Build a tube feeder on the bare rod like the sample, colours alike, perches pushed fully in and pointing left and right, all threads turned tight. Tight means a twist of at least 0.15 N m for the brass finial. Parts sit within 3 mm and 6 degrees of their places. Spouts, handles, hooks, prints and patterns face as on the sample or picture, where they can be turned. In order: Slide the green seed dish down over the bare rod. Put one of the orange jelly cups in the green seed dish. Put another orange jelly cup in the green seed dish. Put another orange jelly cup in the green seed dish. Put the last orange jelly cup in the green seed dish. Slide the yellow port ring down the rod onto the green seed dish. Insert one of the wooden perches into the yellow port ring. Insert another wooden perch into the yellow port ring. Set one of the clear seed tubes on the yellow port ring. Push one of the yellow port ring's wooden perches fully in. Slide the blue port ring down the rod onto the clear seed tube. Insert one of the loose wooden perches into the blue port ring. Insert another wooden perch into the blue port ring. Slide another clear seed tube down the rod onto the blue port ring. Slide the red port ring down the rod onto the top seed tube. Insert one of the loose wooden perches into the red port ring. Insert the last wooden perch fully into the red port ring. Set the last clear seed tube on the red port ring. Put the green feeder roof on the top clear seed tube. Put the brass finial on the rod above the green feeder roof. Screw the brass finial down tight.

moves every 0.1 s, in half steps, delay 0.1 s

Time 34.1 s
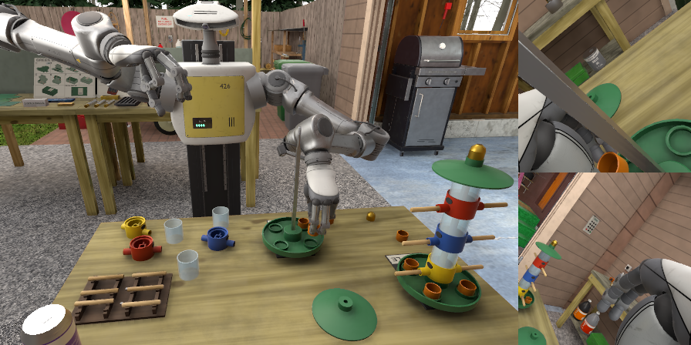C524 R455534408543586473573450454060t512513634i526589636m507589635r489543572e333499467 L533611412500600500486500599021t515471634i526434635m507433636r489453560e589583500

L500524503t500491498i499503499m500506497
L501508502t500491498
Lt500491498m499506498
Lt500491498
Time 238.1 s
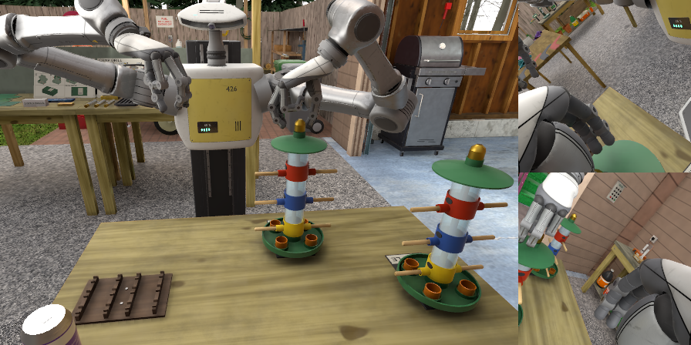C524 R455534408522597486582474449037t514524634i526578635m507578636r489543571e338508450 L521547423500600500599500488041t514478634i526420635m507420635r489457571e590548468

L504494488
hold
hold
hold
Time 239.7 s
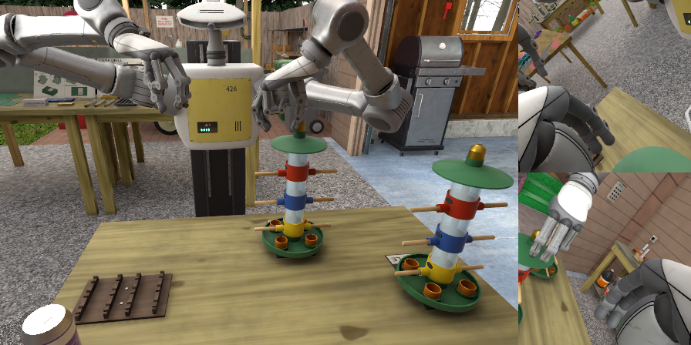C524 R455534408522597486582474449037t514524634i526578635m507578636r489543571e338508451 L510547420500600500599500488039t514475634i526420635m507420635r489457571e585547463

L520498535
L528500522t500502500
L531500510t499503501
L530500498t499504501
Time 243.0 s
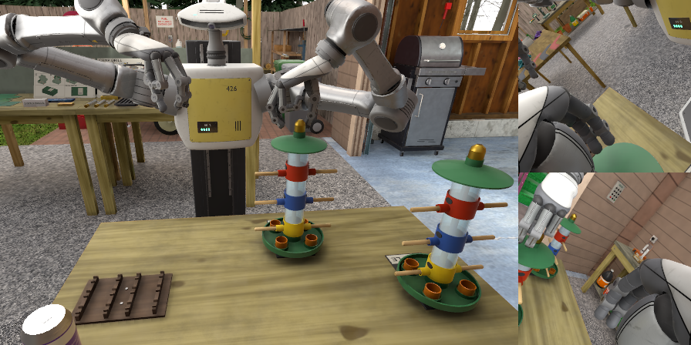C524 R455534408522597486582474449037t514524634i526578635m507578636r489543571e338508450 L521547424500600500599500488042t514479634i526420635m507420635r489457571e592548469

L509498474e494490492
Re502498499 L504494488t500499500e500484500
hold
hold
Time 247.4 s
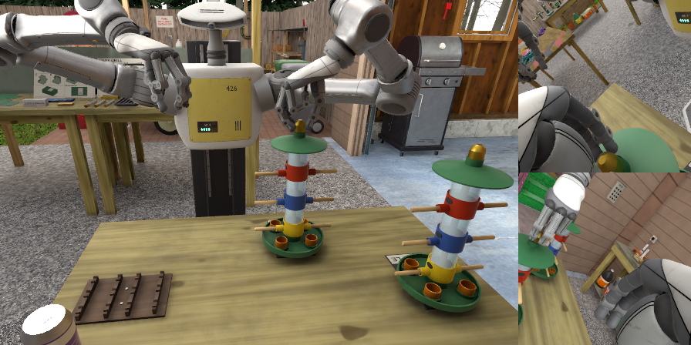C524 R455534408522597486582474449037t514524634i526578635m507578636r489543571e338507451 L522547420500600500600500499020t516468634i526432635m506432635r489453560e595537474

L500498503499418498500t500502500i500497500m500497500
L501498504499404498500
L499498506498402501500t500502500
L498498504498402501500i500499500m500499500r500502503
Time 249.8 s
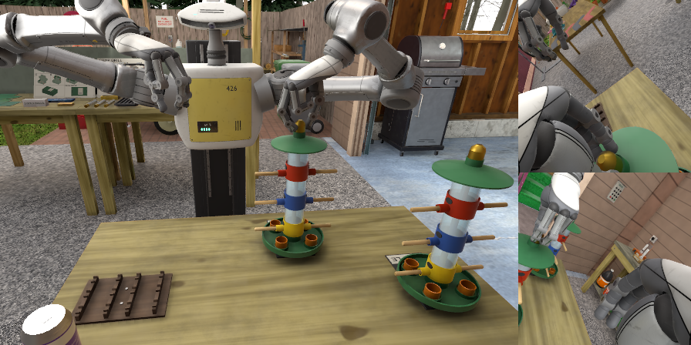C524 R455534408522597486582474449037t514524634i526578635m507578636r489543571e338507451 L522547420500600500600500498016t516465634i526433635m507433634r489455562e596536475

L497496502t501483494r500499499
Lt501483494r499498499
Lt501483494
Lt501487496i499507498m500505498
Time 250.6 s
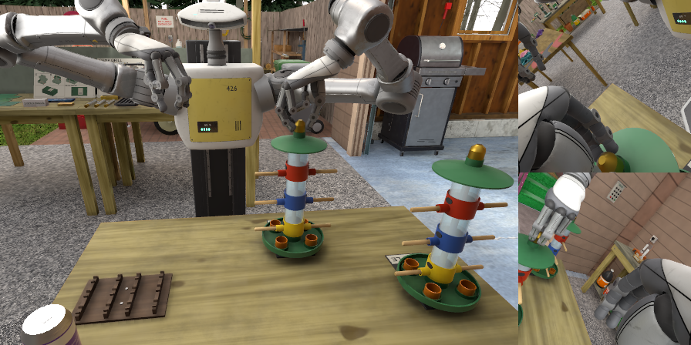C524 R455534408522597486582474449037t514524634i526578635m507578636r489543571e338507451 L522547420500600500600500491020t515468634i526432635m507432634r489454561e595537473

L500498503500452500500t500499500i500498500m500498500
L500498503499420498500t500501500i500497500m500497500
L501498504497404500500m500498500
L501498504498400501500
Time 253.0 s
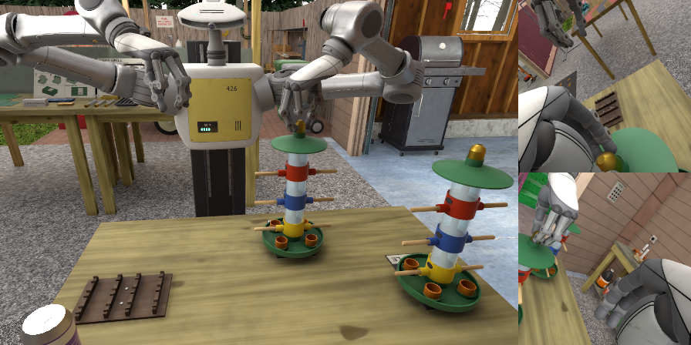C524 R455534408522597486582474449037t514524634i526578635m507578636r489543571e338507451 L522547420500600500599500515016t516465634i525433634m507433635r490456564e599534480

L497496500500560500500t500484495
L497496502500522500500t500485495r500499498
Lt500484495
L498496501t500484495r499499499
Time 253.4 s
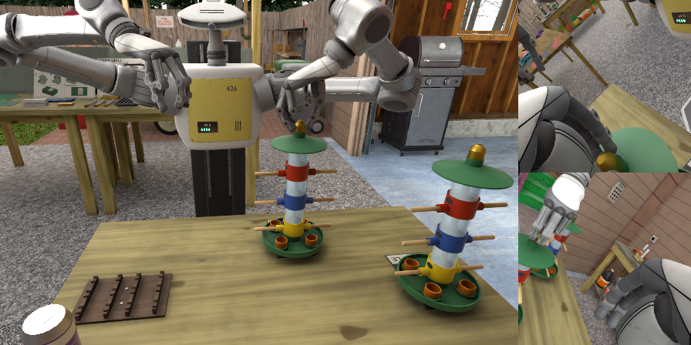C524 R455534408522597486582474449037t514524634i526578635m507578636r489543571e338507451 L522547420500600500599500489016t516466633i525433634m507433635r489455561e595535474

Lt500488497i500504499m500507498
Lt500496499i500501500m500502499r501500500
L498498501500498500500t500500499i500499500m500499500r501501501
L498498501500494500500t500500499
L498498501500484500500t500500499i500499500m500499500
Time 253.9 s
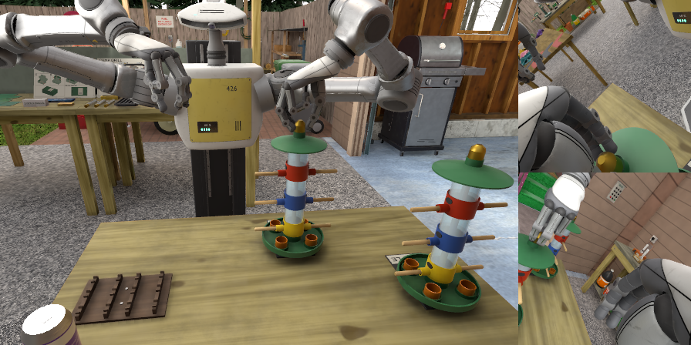C524 R455534408522597486582474449037t514524634i526578635m507578636r489543571e338507451 L522547420500600500600500491020t516468633i525432634m507432635r490455562e595535474

L498498501500452500500t500501500i500499500m500499500
L500498503500420500500i500498500m500498500
L501498504500404500500
L501498504498400501500
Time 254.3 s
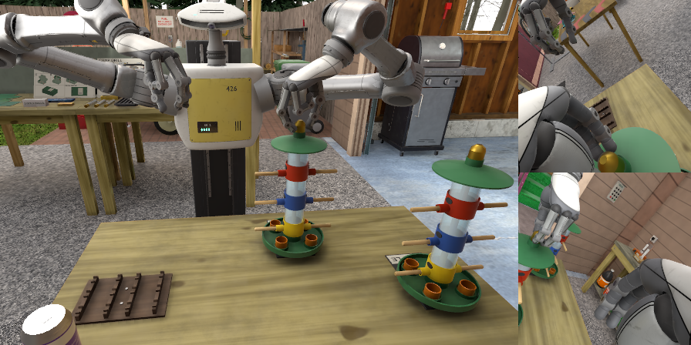C524 R455534408522597486582474449037t514524634i526578635m507578636r489543571e338507451 L522547420501600501591499541023t515469633i525430634m507430635r490455562e602531484

L500498503498400501500t500501500m500498500r500500502
L498498504498402501500t500502501i500499501r500501505
L498500504497402500500r500501506
L500498503497400500500i500498500m500499500r500501506
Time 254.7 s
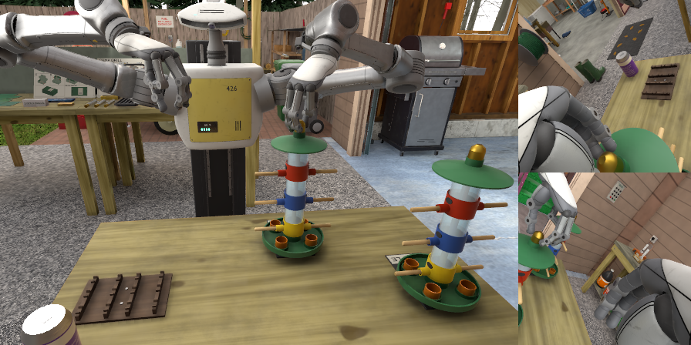C524 R455534408522597486582474449037t514524634i526578635m507578636r489543571e338507451 L522547420500600501539499592026t515471634i525429635m507428635r490456566e603524490

L498498501497400500500i500499500
L498498501499406498500t500498500i500501500m500501500r499500503
L498498501499438498500t501495500i500504500m500505500
L500496503499474498500t501495500r500500501
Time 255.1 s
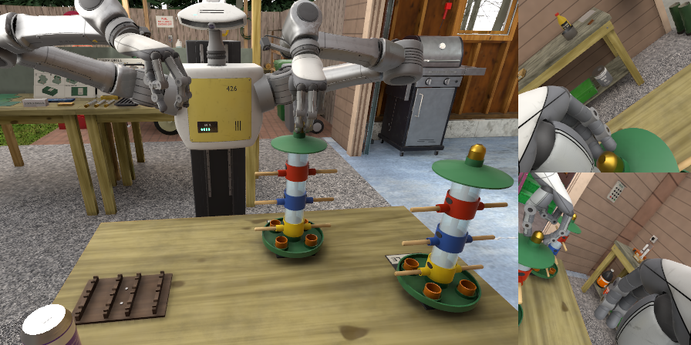C524 R455534408522597486582474449037t514524634i526578635m507578636r489543571e338507451 L522547420499600500477500597023t515469634i525430635m507429635r489457571e596518481

L502498503t500499500i500499500m500501500
L502498503500508500500t500495498i500501499m500501499r500500499
L501498502502546499500t501489497i500504499m500504498r500500497
L501498502502584499500t501487496i499506499m500505498r500500497
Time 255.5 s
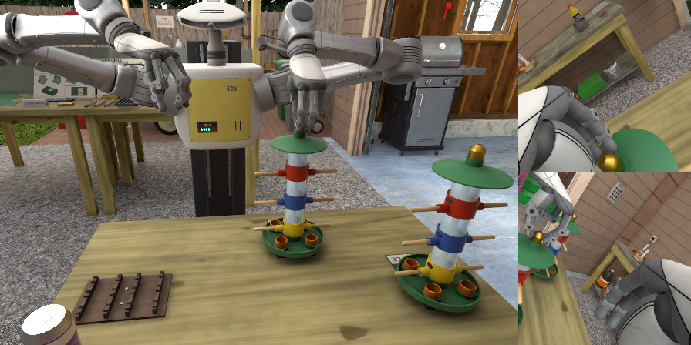C524 R455534408522597486582474449037t514524634i526578635m507578636r489543571e338507451 L522547420500600501489499599018t516466634i525432634m507432635r489457570e598519483

L501498502500600500500t501486496i499505499m500505498r500500497e537532550
L501498502498604501500t501485495i499505498m500506497r500500497
L501498502500604503500t501483494i499506498m499507497r500500497
L500498500500602503500t501484494r500500497
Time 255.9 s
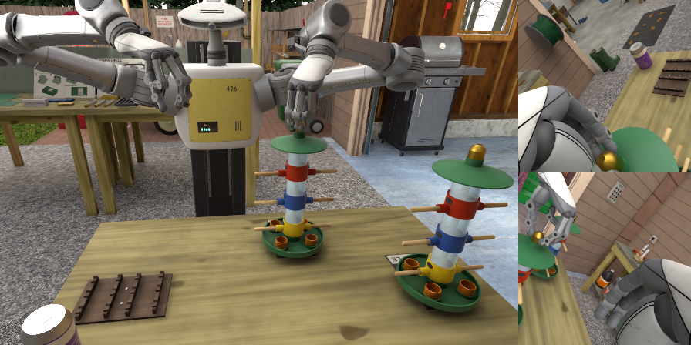C524 R455534408522597486582474449037t514524634i526578635m507578636r489543571e338507451 L522547420501600500568499574016t516464633i525433634m506432634r489457565e604526490

L500498500500602503500t501483495i499507498m500508497r500499497
L500496500501604502500t501483495r500499497
L497496500500604500500t501484495
L496498501500596500500t501484495i499508498r500499498
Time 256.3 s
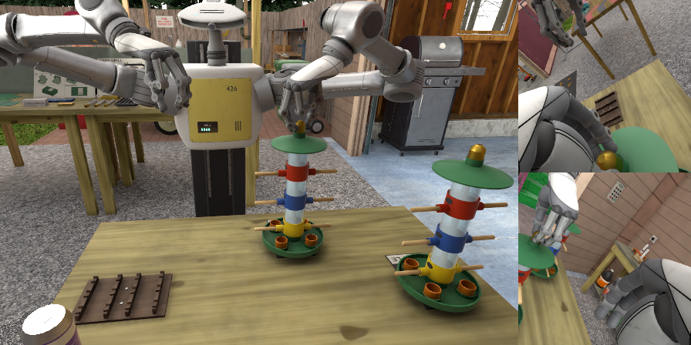C524 R455534408522597486582474449037t514524634i526578635m507578636r489543571e338507451 L522547420500600500599500515016t516464633i525433634m507432634r489456562e599533480

L497496502500562500500t501484495
Lt501483495r500499499
L498498504502504499500t501483495r500498499
Lt501483495
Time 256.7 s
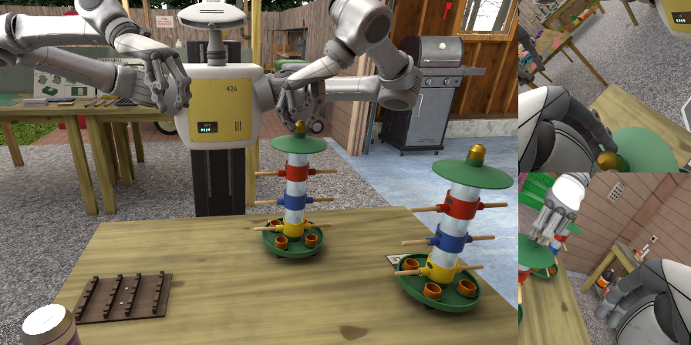C524 R455534408522597486582474449037t514524634i526578635m507578636r489543571e338507451 L522547420500600500599500488016t516465634i526434635m507433634r489454561e595534474

Lt500487496i499505498m500505498
Lt500496499i500502500m500502500r500501500
L497498502500498500500t500501500i500499500m500499500r500501501
L497498502500494500500
L500498503500484500500i500499500m500499500
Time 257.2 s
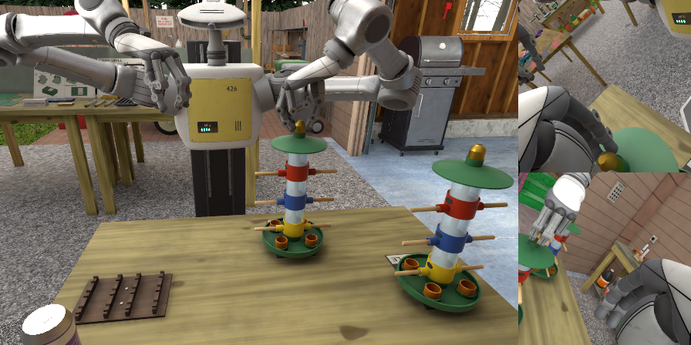C524 R455534408522597486582474449037t514524634i526578635m507578636r489543571e338507451 L522547420500600500599500490019t516467634i526433635m507432634r489454561e595534474

L501498502500450500500t500499500i500498500m500499500
L500498503499416498500t500501499i500497500m500497500
L501498504497400500500i500497500m500498500
L501498504498396501500t500501499i500498500
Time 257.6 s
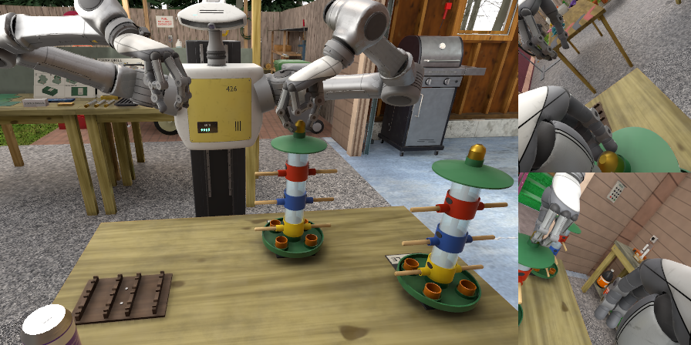C524 R455534408522597486582474450037t514524634i526578635m507578636r489543571e338507451 L522547420501600501590499543023t515469634i526430635m507429634r489454561e602530485

L500498503498396501500i500499500
L498498501498404501500t500500501i500500501m500500501r500502510
L498496501496436501500t500498501i500503501m500503501
L500498503497472500500t500497501i500504501m500504501
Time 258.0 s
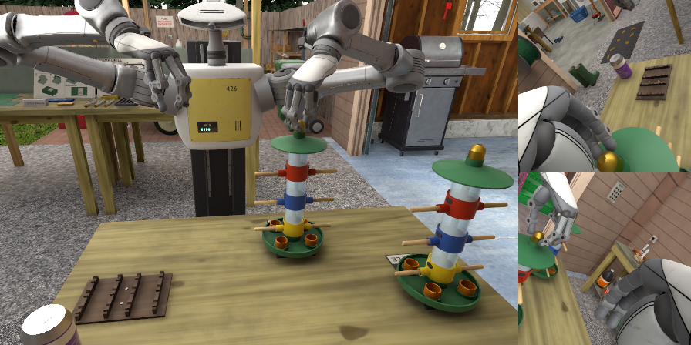C524 R455534408522597486582474449037t514524634i526578635m507578636r489543571e338507451 L522547420500600500545500589023t515469634i526429636m507430635r489456569e603524490

Lt500501500i500506500m500505500
L500500503500502500500t500495499i500503499m500501499
L500498503500504500500t502480494i498509497m499508496r500500498
L500498503500512500500t504467487i497515494m499514493r500500497
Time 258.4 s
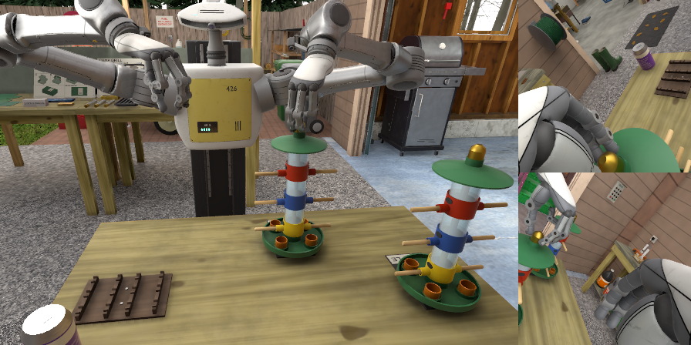C524 R455534408522597486582474449037t514524634i526578635m507578636r489543571e338507451 L522547420500600500543500590018t516468634i526433636m507433635r489456571e603524490

L500498503500548500500t505462482i497519492m499517492r500500497
L498498501500586500500t504464483r500500497
L498498501500604500500t503467486m500515493r500500497
L498498501500608500500t504465484i497520492r500500497
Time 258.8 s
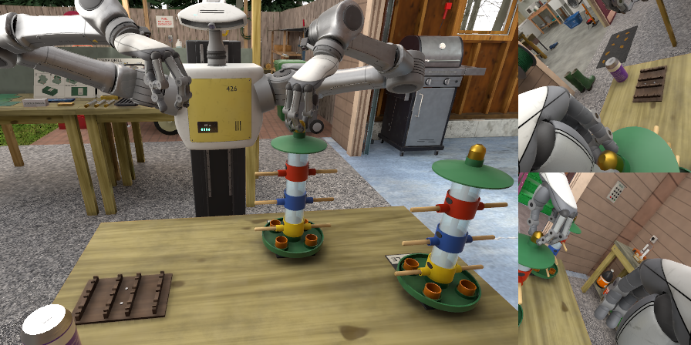C524 R455534408522597486582474449037t514524634i526578635m507578636r489543571e338507451 L522547420500600500584500554014t516465634i526434635m506435634r489456566e603528488

L497498502500608500500t503468486i497518493r500499497
L498496504500602500500t502471488i496516494m499513494r500499497
L498496504500564500500t502474490i496514495m499511495r500499497
L498496504502524499500t502476491i497514495m499510496
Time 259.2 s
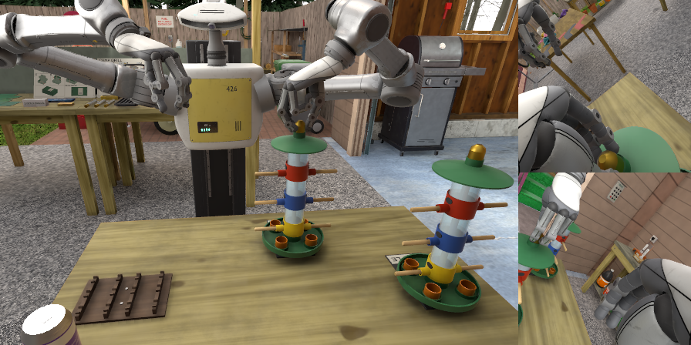C524 R455534408522597486582474449037t514524634i526578635m507578636r489543571e338507451 L522547420499600500600501493014t516465634i526434635m506435634r489455563e596534475

Lt501477491i498513495m500508496r500499498
Lt501477492i498513496
Lt501483495i498510497m500506498
L499496506499498498500t500494498i499503499m500502499r500500501
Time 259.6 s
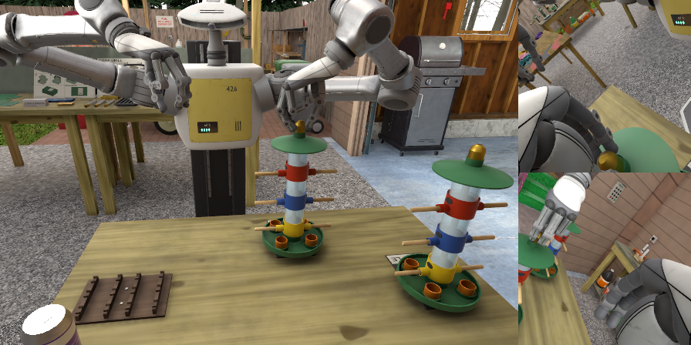C524 R455534408522597486582474449037t514524634i526578635m507578636r489543571e338507451 L522547420499600500599501488015t516466634i525434635m506435635r489454560e595534474

L499498506499496498500t500499500i500499500m499500500r500501501
L500498503499496498500t500500499m500499500
L500498503499494498500i500499500m500499500
L500498503500494500500t500500499i500499500m500499500
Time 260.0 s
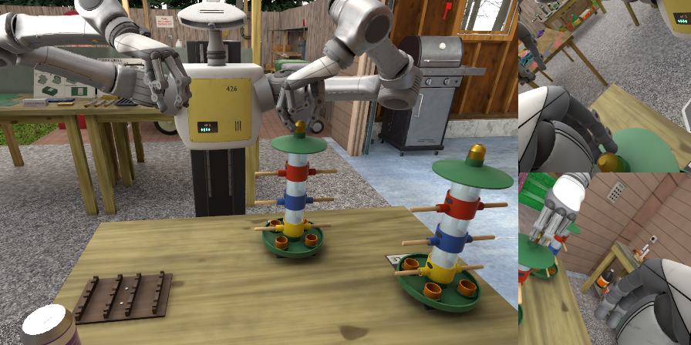C524 R455534408522597486582474449037t514524634i526578635m507578636r489543571e338507451 L522547420500600500600500491020t515469634i525432635m506434635r489455561e596534475

L501498502500488500500t500501500i500497500m500497500e506494508
L501498502499452498500t499504500i500496500m500494500r500501503
L500498503499416498500m501495500r500501506
L501498504500400500500t500502500i500498500r500501506
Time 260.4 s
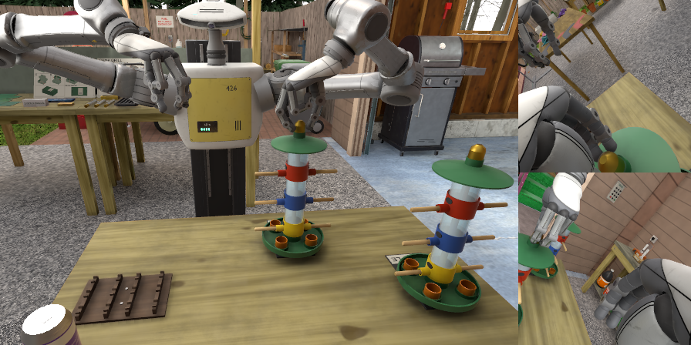C524 R455534408522597486582474449037t514524634i526578635m507578636r489543571e338507451 L522547420501600500597499525027t515472634i525428635m506428635r489456565e600531482

L501498504498396501500r500501506
L500498503498396501500
L498498501498402501500t500499501i500502500m500501501r500500503
L498498501496436501500t501496501i500505500m500504501
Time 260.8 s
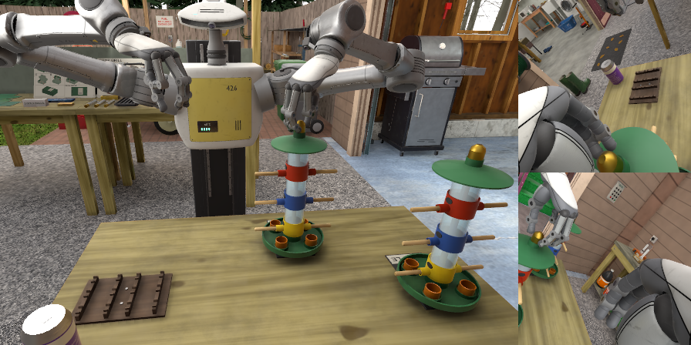C524 R455534408522597486582474449037t514524634i526578635m507578636r489543571e338507451 L522547420500600501553499585028t515472634i525428636m507428635r489457571e604524491

L498498501496472501500i500505500m500505500
Lt501494500i500505500m500506500
L501498504500502500500t501494500i500504500
L500498503t501488496i499505498m500505497r500500499
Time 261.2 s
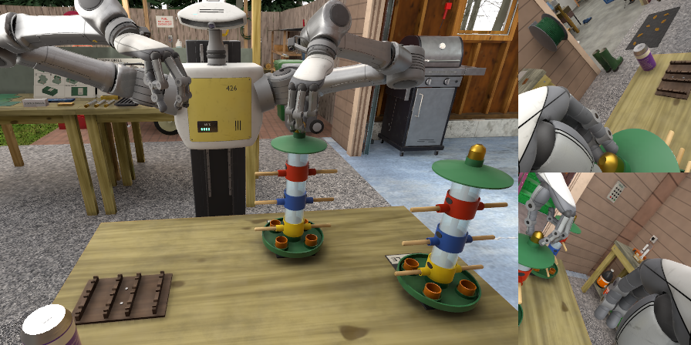C524 R455534408522597486582474449037t514524634i526578635m507578636r489543571e338507451 L522547420500600500543500590018t516467635i526433636m507433636r489457571e604523491

L500498503500512500500t502475490i498512495m500512493r500500497
L500498503502548499500t503470487i498514494m499514492
L500498503500586500500t503470488i498514495r500500497
L500496503500604500500t503467485i497517493m499516492r500500497
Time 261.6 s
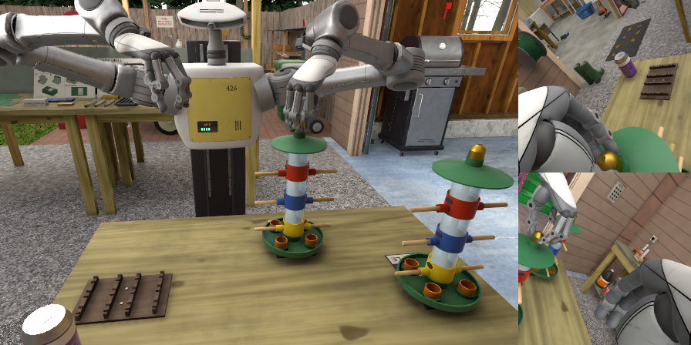C524 R455534408522597486582474449037t514524634i526578635m507578636r489543571e338507451 L522547420500600500571499570014t516465634i526435635m506434634r489456568e604526491

L498496501500608500500t503466484r500500497
L498496501500610500500t503468485r500500497
L498496501500602500500t503469486m501515493r500499497
L497496502500566500500t502470487i497516494r500499497
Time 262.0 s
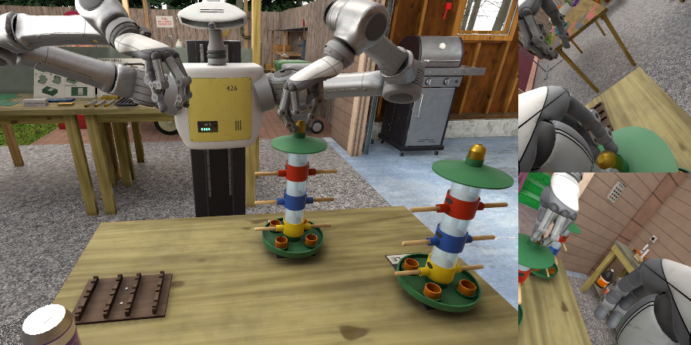C524 R455534408522597486582474449037t514524634i526578635m507578636r489543571e338507451 L522547420500600499600500499014t516464633i526434635m505434634r489456564e598533478

L497496502t502471488r500499497
Lt502472488i498515494m500514493r500499498
L498496501502502499500t502473489i498514495m499514494
Lt501474489m499513494r500498499
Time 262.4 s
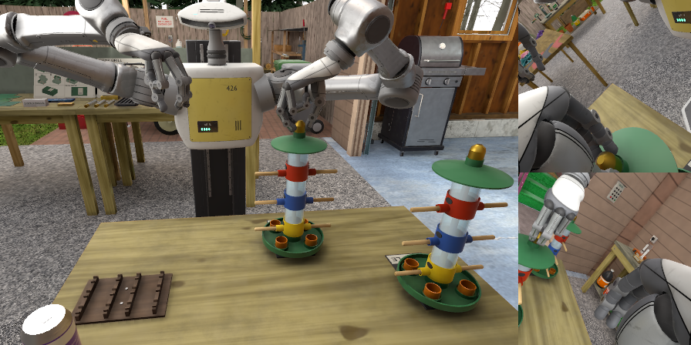C524 R455534408522597486582474450037t514524634i526578635m507578636r489543571e338507451 L522547420500600500599500489014t516465634i526435635m506434635r489455561e596533475

Lt501474489i498513495
Lt501480493i499510497m500510496
L497496500499500498500t500493498i500503499m500503499r500501500
L497496500499498498500t500501500i499500500m501500500r500501501
L498496501500496500500i499499500m500499500
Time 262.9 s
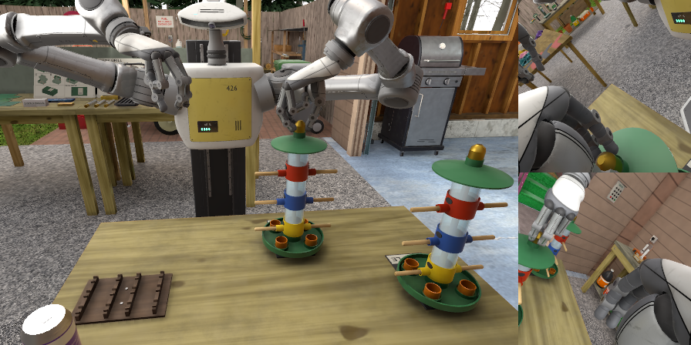C524 R455534408522597486582474449037t514524634i526578635m507578636r489543571e338507451 L522547420500600500599500489018t516468634i525434635m506433635r489454561e596533475

L498498501500494500500i500499500m500499500e502492506
L500498503500494500500t500499500i500499500m500499500e502492506
L500498503500488500500t500501500i500497500m500497500e503498505
L498498501500454500500t500503500i500496500m500496500
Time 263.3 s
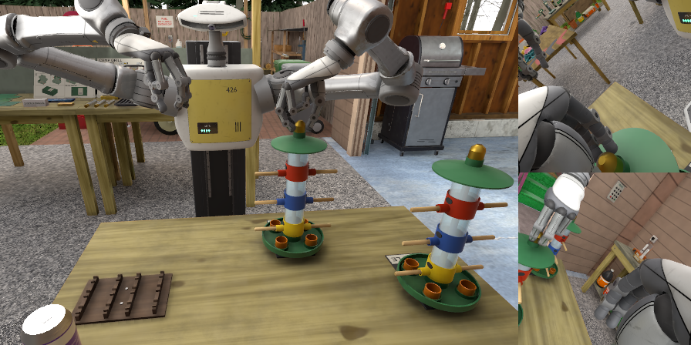C524 R455534408522597486582474449037t514524634i526578635m507578636r489543571e338508451 L522547420500600500600500495021t515469634i525432635m506431635r489454561e597532477

L500498503500416500500t500503499i500497500m500498500
L502498506499400498500t500501499i500499500
L501498504497396500500t500501500m500499500r500502504
L500498503498396501500i500499500m501499500r500502507
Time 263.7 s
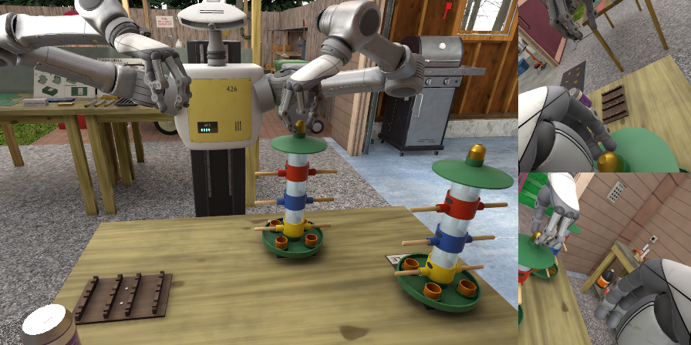C524 R455534408522597486582474450037t514524634i526578635m507578636r489543571e338507451 L522547420501600501580499560026t515471633i525429635m506429635r489455562e603526489

L498500501498404501500i500501500m501501500r500502509
L498498501498436501500t500497500i500504500m501504500
L498498501497472500500
Lt500497500i500504500m500504500
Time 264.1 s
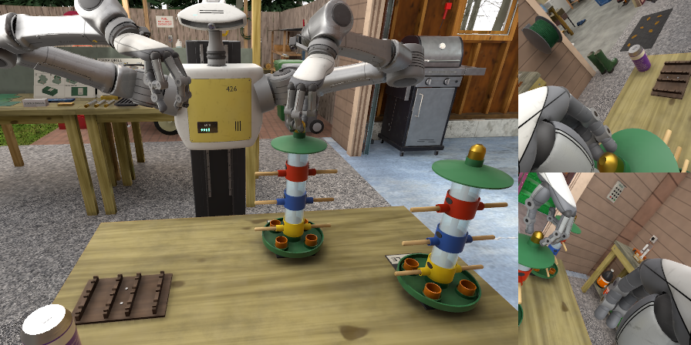C524 R455534408522597486582474449037t514524634i526578635m507578636r489543571e338508451 L522547420500600500542500591021t515469634i525432635m507432635r489457571e603521492

L500498503498502501500t500497500i500504500m500504500
L501498504500504500500t500501500i500499500m500499500
L501500504500512500500t501486496i499506498m500506497r500500498
L500500503500548500500t503471489i498514494m499513493r500500497
